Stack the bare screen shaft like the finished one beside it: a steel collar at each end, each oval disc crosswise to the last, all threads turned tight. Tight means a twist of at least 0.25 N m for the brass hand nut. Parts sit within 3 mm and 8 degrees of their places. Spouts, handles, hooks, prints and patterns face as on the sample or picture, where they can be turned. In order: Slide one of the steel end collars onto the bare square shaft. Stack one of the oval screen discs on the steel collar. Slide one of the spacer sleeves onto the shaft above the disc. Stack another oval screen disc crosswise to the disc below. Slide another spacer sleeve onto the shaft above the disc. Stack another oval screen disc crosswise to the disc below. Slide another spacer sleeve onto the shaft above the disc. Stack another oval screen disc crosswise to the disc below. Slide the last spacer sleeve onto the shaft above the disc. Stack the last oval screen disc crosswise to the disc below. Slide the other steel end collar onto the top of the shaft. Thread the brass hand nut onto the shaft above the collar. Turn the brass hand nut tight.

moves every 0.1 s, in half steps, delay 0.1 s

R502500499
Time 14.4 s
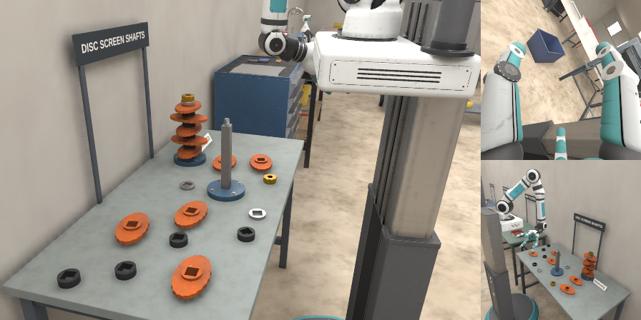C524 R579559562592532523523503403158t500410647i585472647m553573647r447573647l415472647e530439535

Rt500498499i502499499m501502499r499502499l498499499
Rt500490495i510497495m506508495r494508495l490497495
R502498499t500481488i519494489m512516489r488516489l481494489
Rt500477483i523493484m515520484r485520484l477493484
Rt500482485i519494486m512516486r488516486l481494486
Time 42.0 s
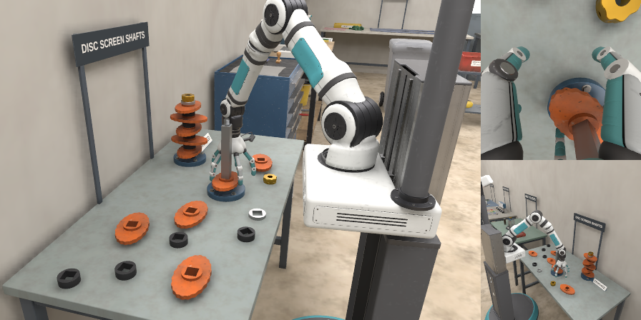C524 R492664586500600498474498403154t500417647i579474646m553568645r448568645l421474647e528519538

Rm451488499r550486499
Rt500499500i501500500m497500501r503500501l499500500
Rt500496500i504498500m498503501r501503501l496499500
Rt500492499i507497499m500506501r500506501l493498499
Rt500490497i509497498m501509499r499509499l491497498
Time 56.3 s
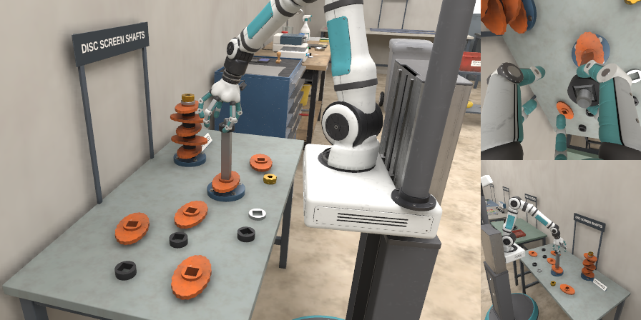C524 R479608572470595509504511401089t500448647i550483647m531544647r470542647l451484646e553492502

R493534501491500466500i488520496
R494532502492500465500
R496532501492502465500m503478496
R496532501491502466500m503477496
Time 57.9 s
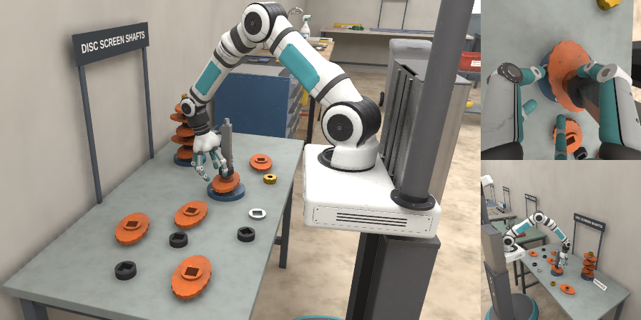C524 R478657572530595493504491400089t500448647i550483647m531543647r470542647l451484646e514524530

R499514498t500491500i497519497m510484497r494508500l491497500
R494504499t500489500i502517498m512488498r493509500l490497500
R493498501t500489500i506515499m514492499r493510500l489496500
R491498502t500489500i510512500m516496500r493510500l489496500
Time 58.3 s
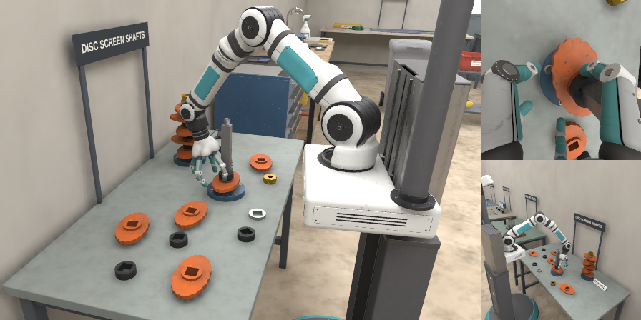C524 R477660572530595493504492400103t500439647i555484646m535545646r464549647l443481647e512527531

R494498502t500490500i513509500m516500500r494509500l490497500
R498496501i512509499m515500499
Ri510507499m512500499
R503498497i507504499m507501499
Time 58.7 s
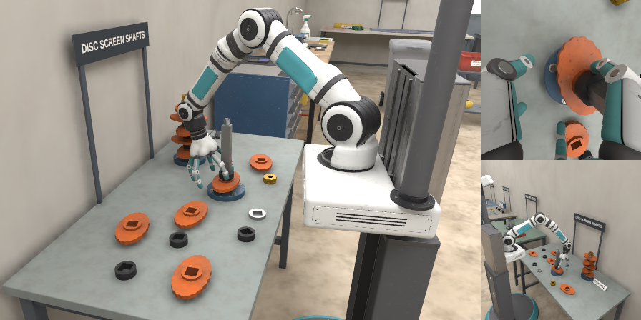C524 R475660573530595493504492400131t500426647i571490647m552550647r457560647l430477647e511528531

Ri504499499m503502499
Ri502497500m499503500
Ri498490500m492506500
R487488503501500502500i496490501m491506501
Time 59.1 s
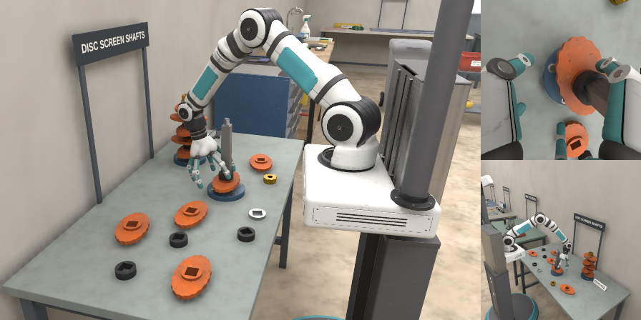C524 R475660573530595493504492400134t500426647i576490646m556552646r456560647l430477647e511528531

R468474508505498506500i496491500m492505500
R442468501512498511500i497493500m494504500
R419470488515500516500t500499500i499495500m497504500r499501500l498499500
R411480464516500520500t500495500i504496500m500506500r497504500l495498500
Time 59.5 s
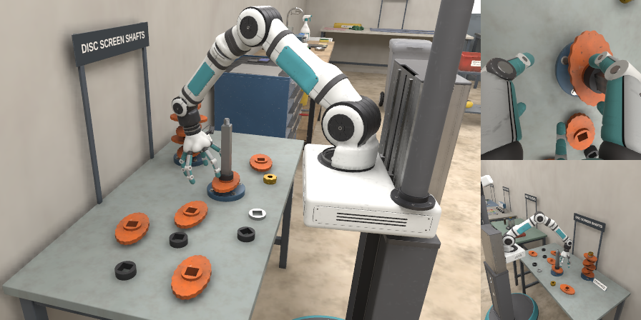C524 R466656574525597499505498400133t500426647i571479647m545559647r456560647l430477647e511527529

R421492440514502524500t500492500i508497500m504507500r495506500l492497500
R430504423512502521500t500490500i510497500m506509500r494508500l490497500
R433508417508502519500t500491501i510496500m507509500r493509500l489497500
R435510416505502516500t500492499i510496498m506509498r494509498l490497498
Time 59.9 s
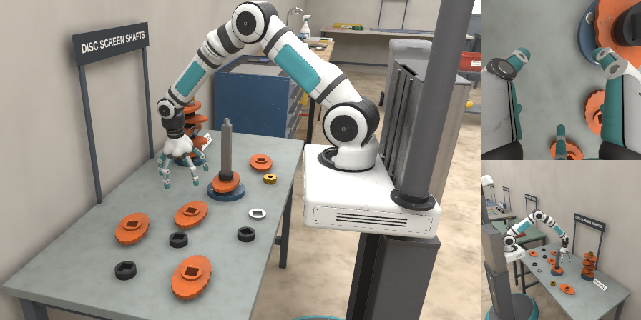C524 R448655561510599509504508400152t500416647i580474647m550568647r451568647l420474647e507523520

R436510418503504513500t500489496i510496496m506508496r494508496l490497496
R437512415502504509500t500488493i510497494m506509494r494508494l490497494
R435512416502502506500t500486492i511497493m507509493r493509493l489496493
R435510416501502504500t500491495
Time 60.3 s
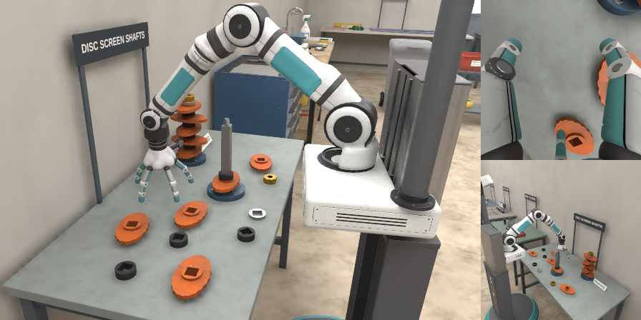C524 R434658543502599511500511401158t500403642i592470643m557578642r443578643l408470643e502524511

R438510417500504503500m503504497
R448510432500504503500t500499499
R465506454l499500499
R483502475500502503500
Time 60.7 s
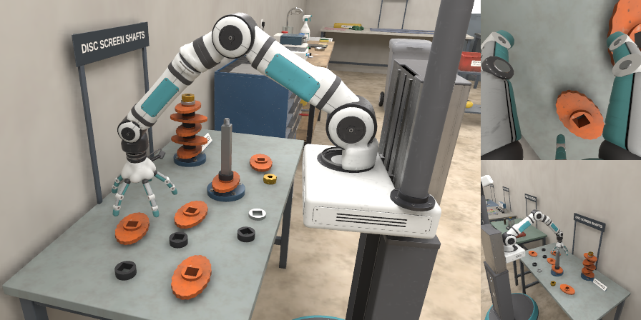C524 R421660527501599512498512401158t500396638i598468639m561583639r439583639l402468639e495530502

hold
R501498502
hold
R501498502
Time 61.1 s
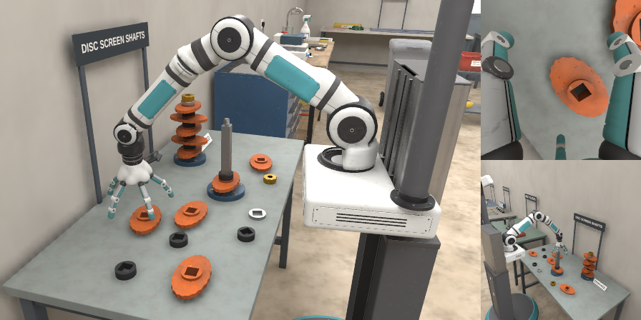C524 R419661525500599512497512401158t500396638i598468638m561584638r439583639l402468638e494531500

hold
hold
R510496515499498506500
R518494532499496511500
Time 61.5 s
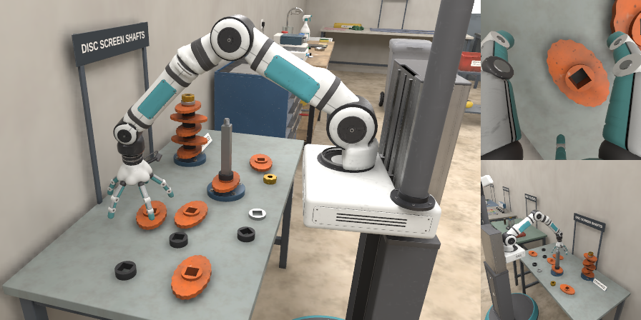C524 R419661525500599512497512401158t500396638i598468638m561584638r439583639l402468638e494531501

R527494555499494508500
R531498567502492499500
R524502555502492493500
R515502531500496490500
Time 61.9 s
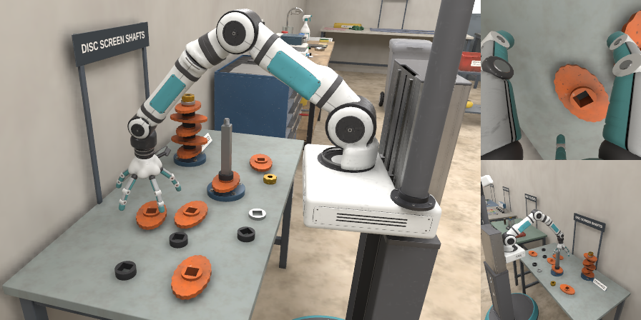C524 R425660537496599512502512401158t500396638i598468638m561584638r439583639l402468638e498528506

R508500514499498493500
hold
hold
hold
R508508514
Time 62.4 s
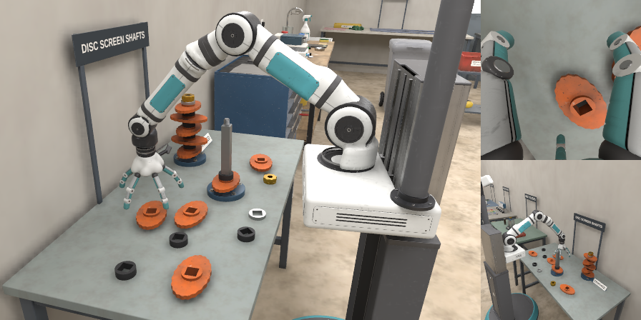C524 R426661539500599512504512401158t500396638i598468638m561584638r439583639l402468638e497529508

R514522527501500502500
R516536526
R511542517t500502501i499500501m498498501r502498501l502501501
R506536508t500506504i495501504m496495504r504495504l505502504
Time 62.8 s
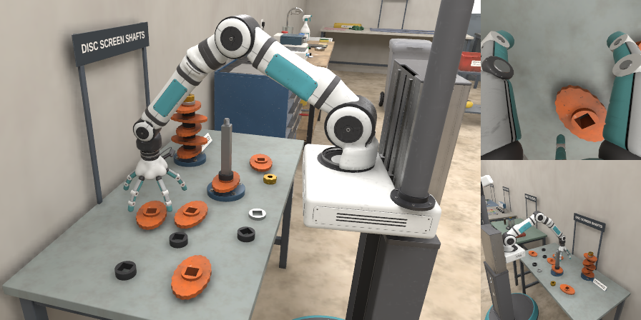C524 R428666544499599512504512401158t500396638i598468638m561583638r439583639l402468638e497531510

R501522502t500509506i492502506m495493506r506493506l508503506
R501504494t500511507i490503507m494491507r506491507l510503507
R504494489t500510505i489504505m493491505r507491505l511503506
R504492489t500508503i488504503m499499500r502497501l512504503
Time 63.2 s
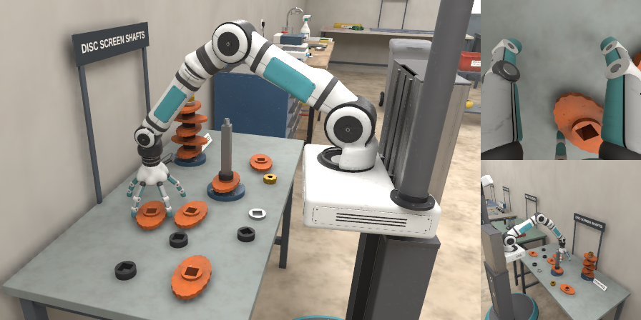C524 R428670544499599512504512401158t500406645i590470644m556576644r444576645l410471644e495534511

R502494493t500507502i494502502r500502499l506502502
R500494497t500505500i497501500l503501500
R502496499500500500500t500504500i497501500m500503499l503501500
Rt500499500i487504503m493492504r511486506l513504503
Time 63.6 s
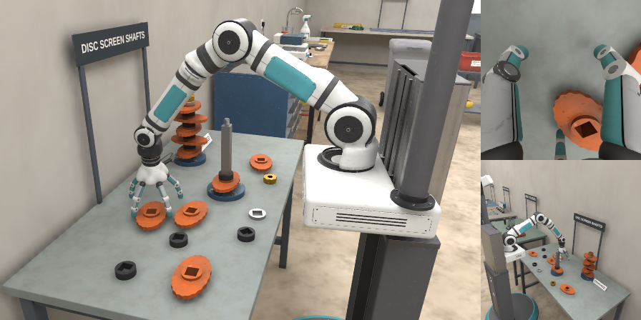C524 R428670542499599513504513401158t500415647i581473647m556576644r444575644l418474647e495533510

Rt500512504i468511505m481475508r524468508l532510505
Rt500528504i449517499m468457506r536451503l551517499
Rt500531503i451516495m464457503r538453499l549516495
Rt500520501i470509492m463464500r535469495l530510492
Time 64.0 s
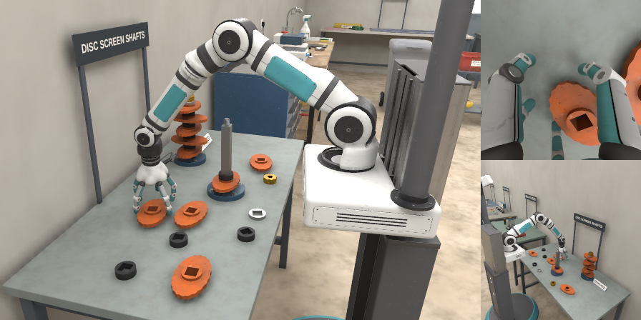C524 R429669542499599512504512401124t500434651i544486650m555555648r450544651l456486650e495533510

Rt500483496i537490496m491511497r504523495l463488498
Rt500474496i548488493m493518496r502532494l449484496
Rt500475496i553487491m494523495r500538493l446484494
Ri521494496m494517497r502526494l477493496
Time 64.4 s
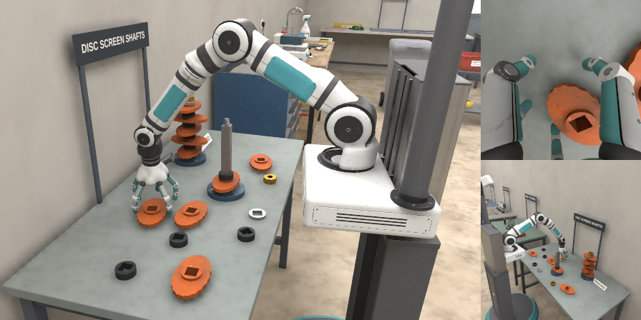C524 R429670542500599512504512401143t500424648i571477647m553562646r446560646l431477649e495534511

Ri501499500r505516496l497499499
Ri493502503m493505500r508507499
R503494500i494501503m492501502r509501502
R503478500500508503500m491499503r510496505l502501501
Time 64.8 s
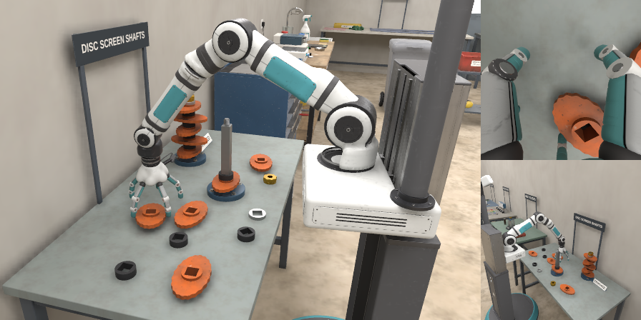C524 R429670542499599513504513401158t500417647i581474645m553575643r445581640l420474646e495533510

R506460501498516504500m490496504r511493506
R517440499498524507500m489495504r512491506
R530426499498530507500m488493504r513489506
R541420500496534508500m488493504r514488506
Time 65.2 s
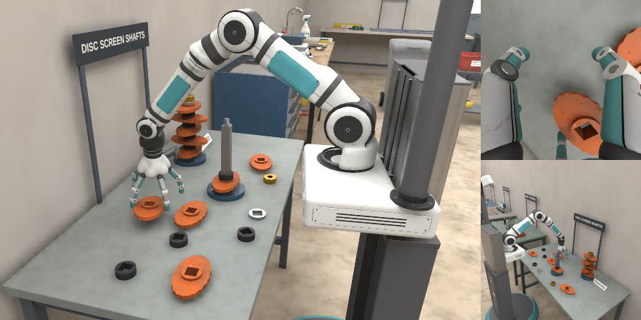C524 R431660542497599513490513401158t500417647i579474647m553573644r446577643l421475646e499527509

R550422501496536508500m487493504r515488506
R552424501496536508500m486493504r516489505
R555424502497534505500m484494503r517491504
R555424502497534505500m483494503
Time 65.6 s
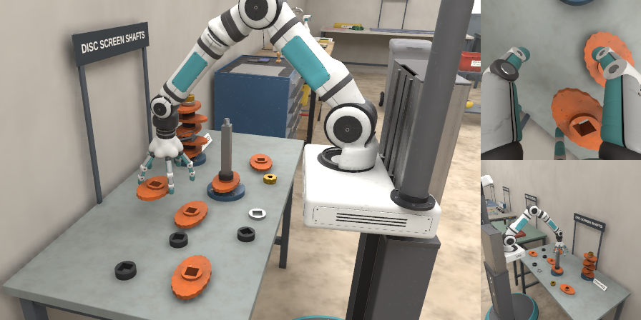C524 R441644542494599512463509407155t500417647i579474647m554569646r447568646l421475647e511513507

R557426500497536505500m482495503r518494503
R558426502495536504500m482495503
R559428504495534504500m481495503r519495503
R558428505495534504500m480495503r520495503
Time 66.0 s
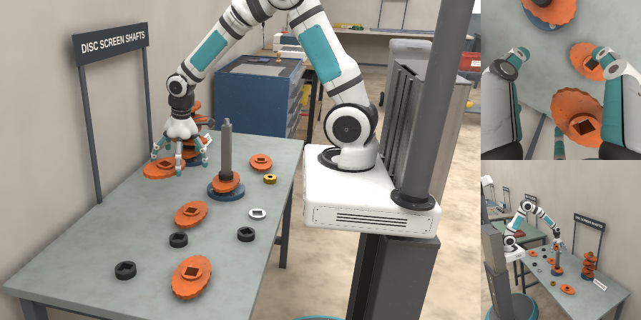C524 R453628543494599512440506420153t500417647i579474647m553567646r447566646l421475647e526502503

R558430508496536501500m479495503
R557434510496536501500m478495503r521495503
R557438513496536501500r522496502
R556442519496536498500m477495502
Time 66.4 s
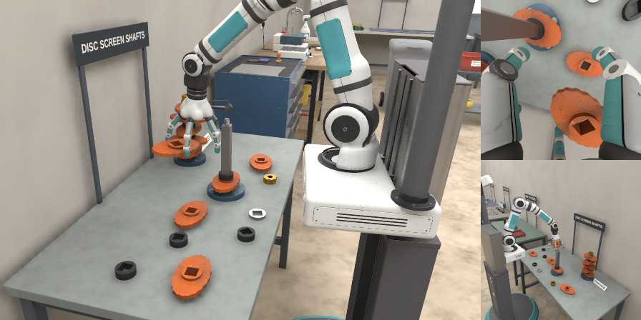C524 R465614544495599511421502439153t500417647i579474647m553567646r447566646l421475647e541494498

R554446523496536498500m476495503r523496502
R553450527496534498500m475495502r524496502
R552454530496534498500m474496502
R554462531496536498500r525496502
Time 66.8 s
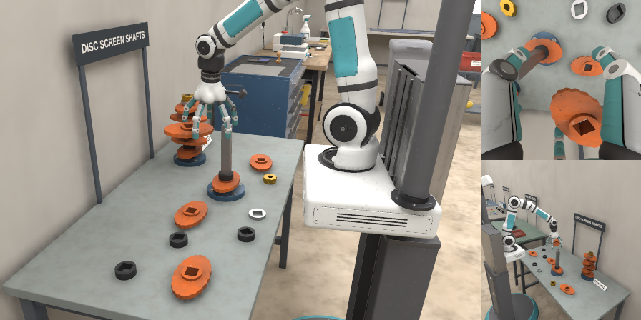C524 R477603549499600509408502462152t500417647i579474647m553567646r447566646l421475647e551491495

R554470531496536498500m473496503r526497503
R554476531496536498500m472496503r527497503
R554480531496534498500m471496503
R554486529496534498500m470496502r529496502
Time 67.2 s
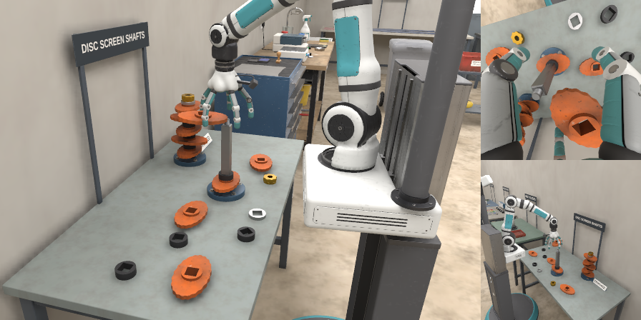C524 R487598555502600506401503485153t500417647i579474647m553567646r447567646l421475647e556490493

R554492529495536497500r530496502
R554496529495536497500m469496502r531496502
R552498530496534495500
R542500523497526497500m468495502r532496502
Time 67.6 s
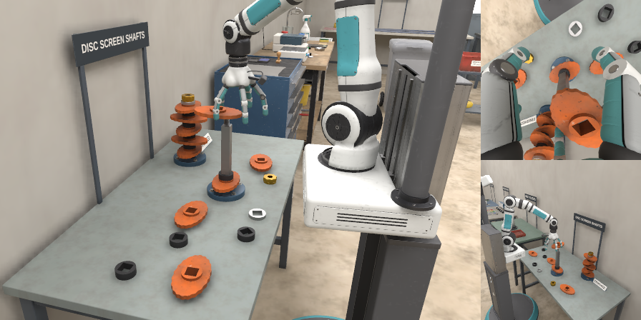C524 R500596562505600501401505514153t500417647i579474647m552567646r447567646l421475647e559490494

R527500514499518498500m467495502r533496502
R515498506r534496502
R507498502500502500500m466495502r535496502
Rm465495501r536496501
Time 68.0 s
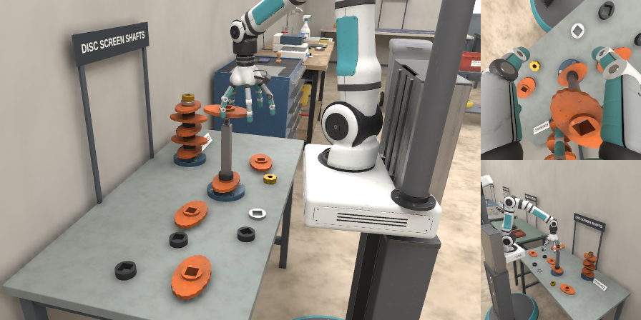C524 R505596565507600499403507525153t500417647i579474647m552567646r447567646l421475647e559490494

R500498500m464495501r537496501
R500498500
R500510500500502500500m463495501r538495501
R501522502499504498500m462495501r539495501
R501532502m461495501
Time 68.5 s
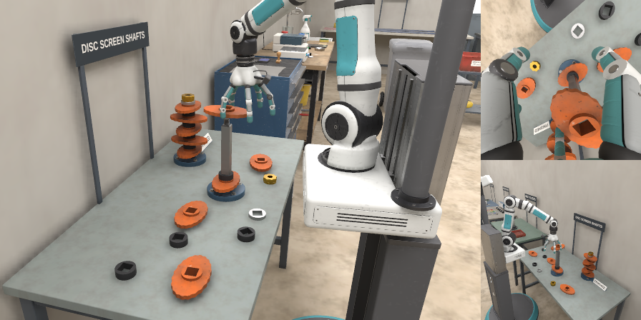C524 R505597565507600499404507526153t500417647i579474647m552568646r447568646l421475647e558490495

R500534500r540495501
R502536499498500501500m460495500r541495500
R502536499m459495500r542495500
R503550500501500504500r543495500
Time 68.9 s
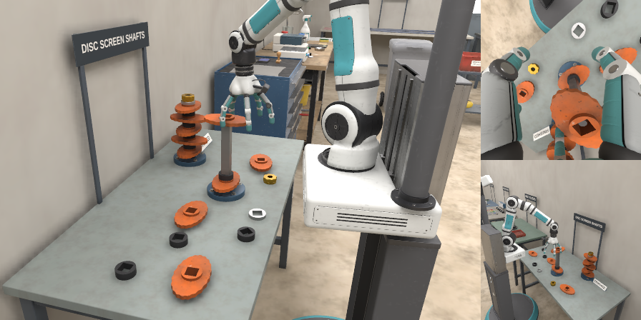C524 R505604565508600498404509527153t500417647i579474647m552568646r447568646l421475647e555491499

R503566500503500507500m458495500
R503578500503500510500m457495500r544495500
R502582499503500510500r545495499
R502584499503500507500m456495499
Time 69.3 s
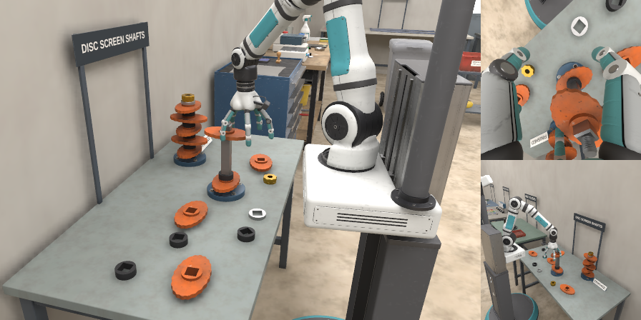C524 R505619565504600499404505527153t500417647i579474647m552567646r447567646l421475647e552493504

R502586499m455495499r546495499
R502584499m454494499r546495499
R502580499r546494499
R502566499
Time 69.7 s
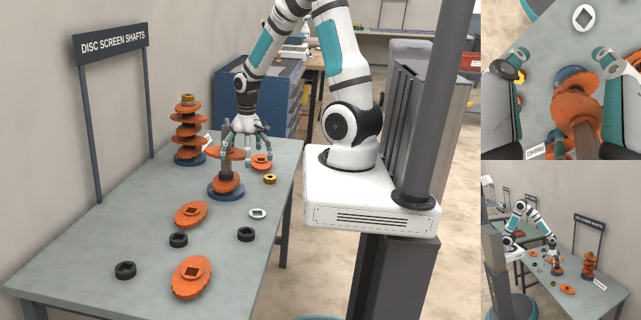C524 R505638565502600500404502527152t500417647i579474647m552567646r447567646l421475647e544497514

R500552500m454494499
R500532500m454493499r547494499
R502518499m453493499r547493499
R502506499
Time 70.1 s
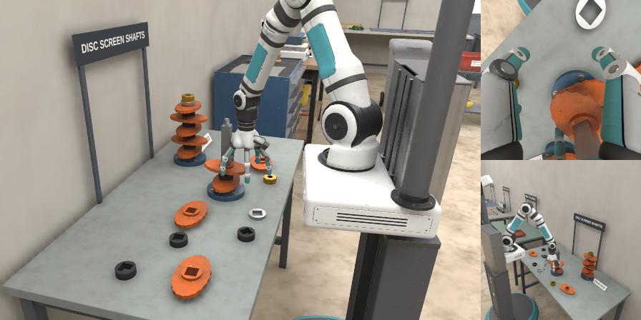C524 R505650565502600500404502527152t500417647i579474647m552567646r447567646l421475647e539502521

Rr547493499
Rm453492499
Rr548492499
Rt500498500i501500500m497502501r503502501l499499500
Rt500495500i505499500m499505501r501505501l495498500
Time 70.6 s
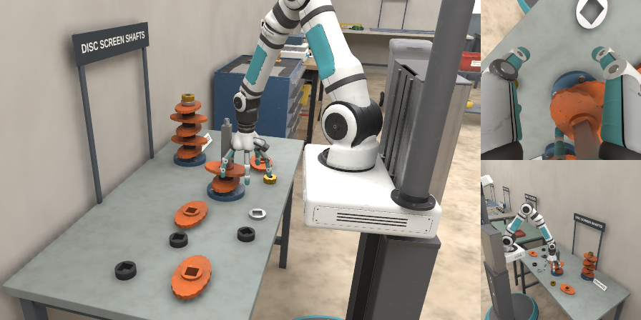C524 R505651565501600500404501527152t500417647i579474647m552567646r447567646l421475647e538503522

Rt500492499i508498499m501508500r500509500l492497499
Rt500490497i510497497m501511498r499511498l491497498
Rt500489495i510497495m503514494r497514494l490497495
Rt500489493i510497493m505514491r494514491l490497494
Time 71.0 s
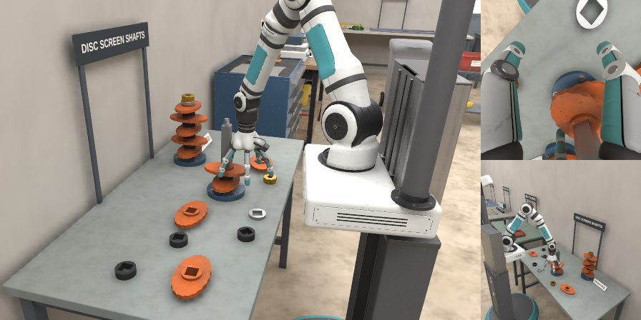C524 R505651565501600500404501527158t500407645i588471645m556576645r445577645l412471645e538503521

Rt500489492i511496492m508513489r492512489l489496492
Rt500489492i512496492m507507492r493507492l488496492
Rt500489491i512496491m507506493r493505493l488496491
Rt500489491i513496492m507506494r493506494l487496492
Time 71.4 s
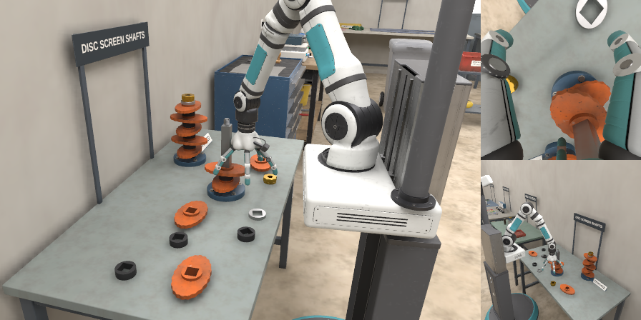C524 R505651565501600500404501527158t500394636i601467637m563589635r437589635l399467637e538503521

Rt500491493i510497493m506506495r494506495l490497493
hold
Rt500503503i500500499m500499500r501499501l500500499
R511488494500508503500t500504503i495502503m497495503r504496503l505501503
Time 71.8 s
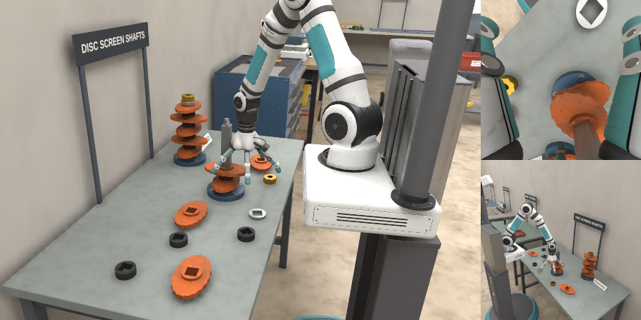C524 R505651565501600500404501527158t500383628i612464629m570596629r430596629l388464629e538503521

R523474484501516504500i494502504l506502504
R528456465501526504500t500504503i494502503m497496503r503496502l505502503
R523444440499532506500t500503502i498500501r501498501l502501501
R509446418499534506500t500512507i485505509m491488509r508488509l514505509
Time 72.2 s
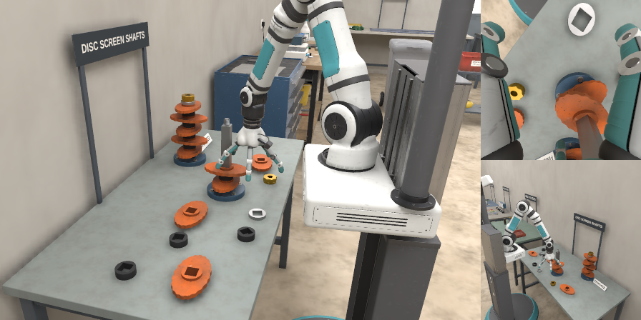C524 R508646561499600500407499538158t500388631i605466633m566590633r435591633l394465633e543499516

R493456405500534503500t500502502i498501502m498498501r501498501l502501501
R478466400498526501500t500503503i496501503m498497502r502496503l504501502
R465470400498520501500t500503503i497501502m499499501r502497502l502501502
R460470399498516501500t500509506i493502505m496494505r505494505l507502505
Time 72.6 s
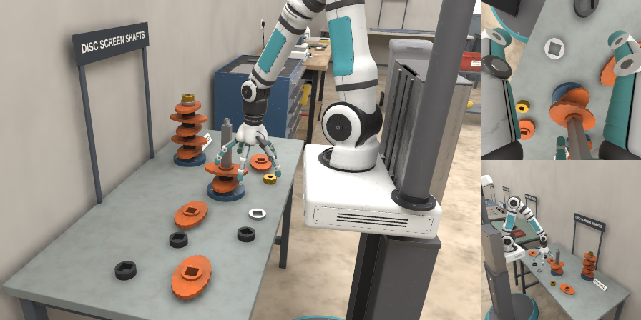C524 R506635539496600502420496560158t500394636i599468638m562585636r438585637l400468637e553492499

R459472402497512500500t500511507i490503507m494492507r506492507l510503507
R466478422497508500500t500511507i490503507m493491507r506492507l511503507
R474484446497506503500t500509505i489503505m493491506r506492506l510503506
R487490472t500508503i489504503m493491504r506491504l510503504
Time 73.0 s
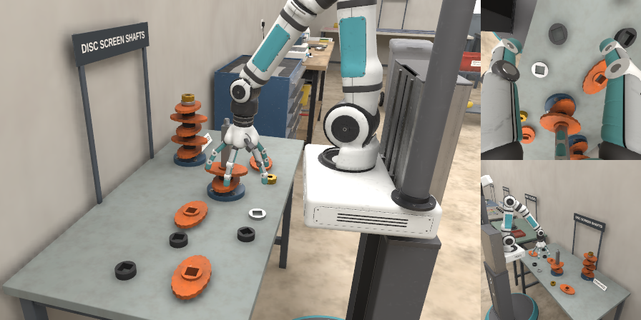C524 R499630521496600502426496567158t500406644i589471645m556577643r444577644l410471644e558490489

R495496491t500506501i489504501m494492502r507491502l510503502
Rt500505501i490503500m495493501r506491501l510503501
Rt500504500i491503500m495493500r506492500l510503500
Rt500505500i491503499m494492500r506492499l510503499
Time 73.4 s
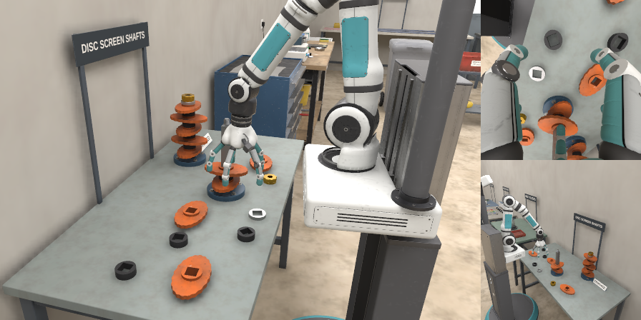C524 R497630518495600501426496567150t500415647i575476647m548567647r452565647l423475647e559489488

Rt500507500i491503500m494491500r506492500l510503500
Rt500509500i496501500m494492500r505493500l504502500
Rt500510500i496501500m497496500r502497500l504502500
Rt500510500m498497500r502497500l504501500
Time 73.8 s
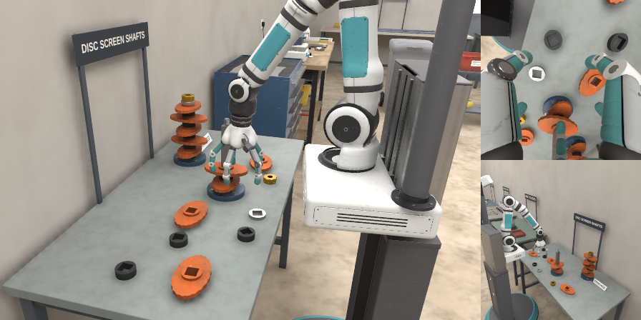C524 R497630519495600501426496567128t500424647i567478647m541557647r459556647l432478647e559489488

Rt500507501i484505500m491487500r509488500l516505500
Rt500497500i499501500m500499500r500500499l501500500
Rt500498500m501501500r499501500l499500500
Rt500502499l494498500 B499499500
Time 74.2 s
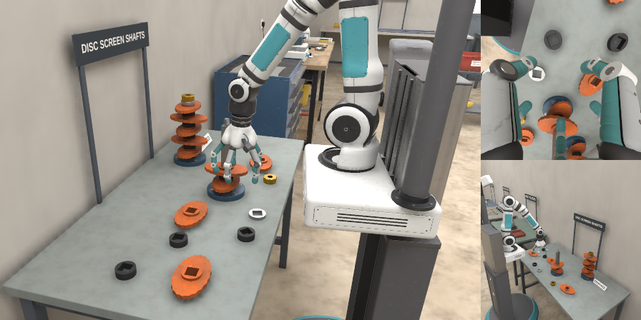C524 R497630519495600501426496567112t500431647i558481647m536550647r464550647l442481647e559489488

Rm501502500 B496493500
B490483500
B484473500
B479465500
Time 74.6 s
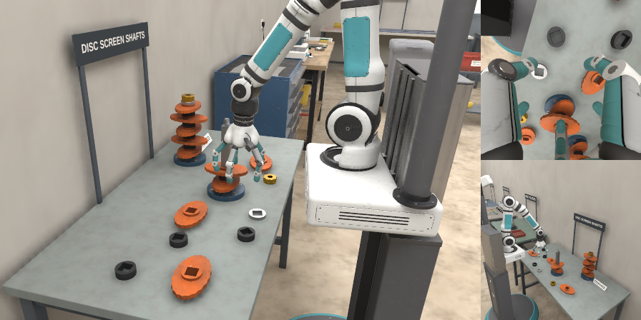C524 R500630522495600501426496567118t500433646i564480646m540554647r461554647l436479647e561489491

R504498505500500500500 B475459500
B472455500
B471453501
B471453501
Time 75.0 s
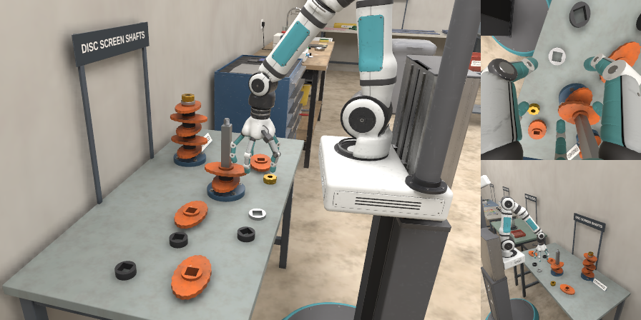C524 R512630537496600501426496567118t500433646i564480646m540554647r461554647l436479647e574489507

B473455500
B476460500
B480466500
B484474500
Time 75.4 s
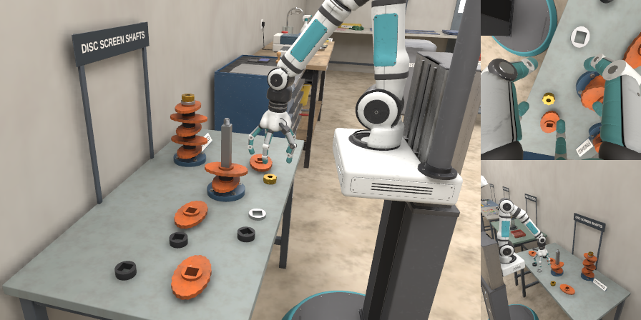C524 R527629555495600501426496567118t500433646i564480646m540554647r461554647l436479647e588489524

B489483500
B495493500
hold
hold
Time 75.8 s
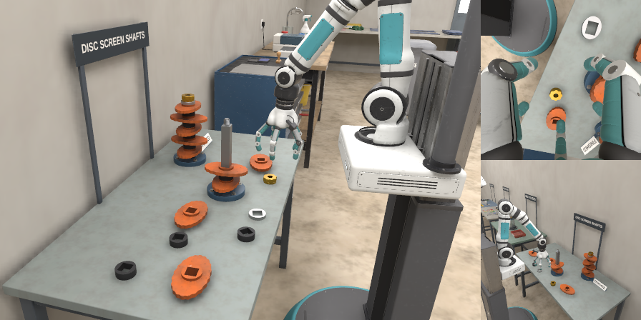C524 R533629562495600501426496567118t500433646i564480646m540554647r461554647l436479647e594489531

hold
hold
hold
R488508482500504503500
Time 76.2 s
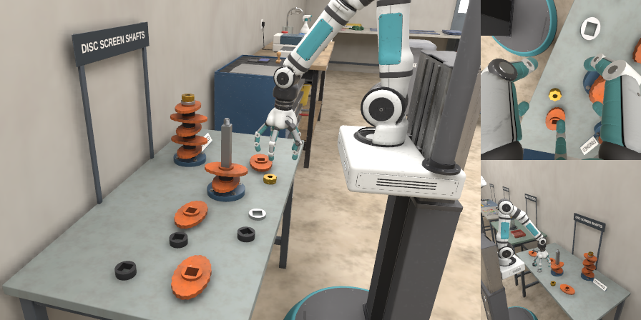C524 R532630561495600501426496567118t500433646i564480646m540554647r461554647l436479647e594489531

R472518459501508504500
R457528434501510507500
R450534419498514510500
R450538412495518509500
